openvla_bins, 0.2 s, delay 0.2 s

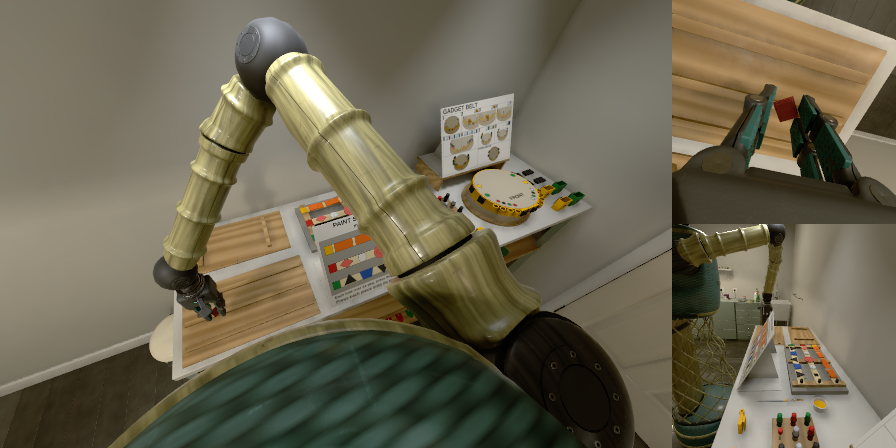R -367 257 733, 0 65 76, -93 27 -23, 29. Base. Head -27 50. Camera 818, 0 -65 -76

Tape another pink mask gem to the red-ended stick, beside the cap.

154 101 151 128 126 127 62 128 128 128 128 128
